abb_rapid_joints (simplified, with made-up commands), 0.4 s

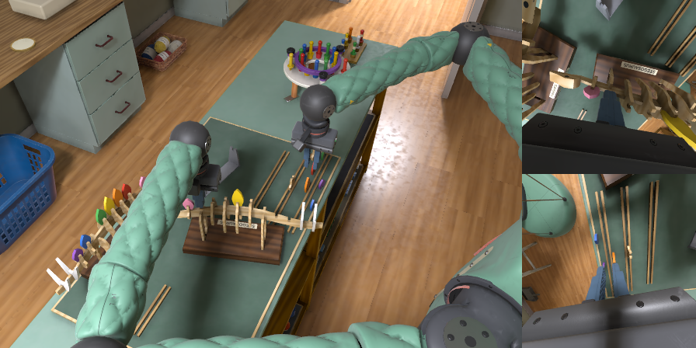R joints 93 37 -91 119 -88 89 -36, 639 -47 152, -1 0 -100, 88 47 -1, 14. L joints 93 55 -90 112 92 -91 6, 722 270 171, 0 0 -100, -77 -64 0, 0. Torso joints 563. Camera 77 652 1069, 50 -46 -73, -67 -74 0
T_ROB_R: MoveAbsJ [92.7,37.1,-91.4,119.0,-88.0,88.9,-36.0], v10, fine, tool0;
T_ROB_R: g_MoveTo 13.6;
T_ROB_L: MoveAbsJ [93.0,55.5,-89.9,112.2,92.0,-91.2,6.3], v10, fine, tool0;
T_ROB_L: g_MoveTo 0.0;
Set_torso [562.8];

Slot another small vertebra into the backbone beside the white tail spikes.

T_ROB_R: MoveAbsJ [90.1,43.1,-92.8,114.5,-91.3,87.2,-40.8], v300, fine, tool0;
T_ROB_L: MoveAbsJ [92.9,55.5,-89.9,112.2,92.0,-91.2,6.2], v10, fine, tool0;
